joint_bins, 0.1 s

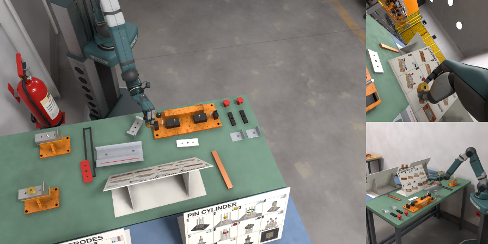R joints 40 20 127 -38 -16, 506 -372 156, 32 -49 -81, 77 -36 52, 12, tips 15 28 124, 15 67 125, 6 45 63. Torso joints 612. Base. Camera 841 -922 1259, -15 49 -86, 91 41 7

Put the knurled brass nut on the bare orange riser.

136 124 132 129 129 0 128 128 128 128 128 128 128 128 128 128 128 128 128
